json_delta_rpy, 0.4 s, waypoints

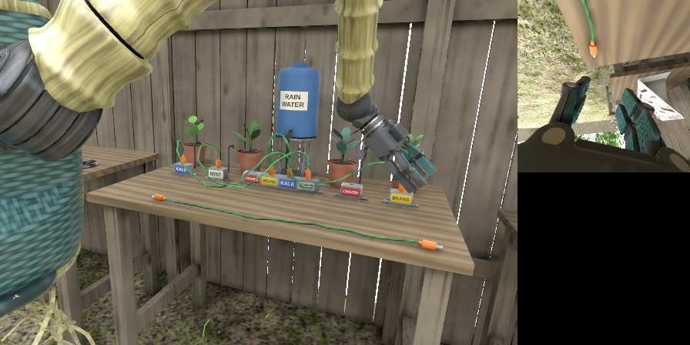R 743 -563 171, 19 -69 -70, 95 -4 30, 55. Camera -117 -751 377, 76 60 -25, 62 -78 3

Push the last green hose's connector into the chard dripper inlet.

{"arm": {"position": {"x": -5.2, "y": -34.5, "z": -89.6}, "rotation": {"roll": -15.3, "pitch": 15.5, "yaw": 6.0}}}
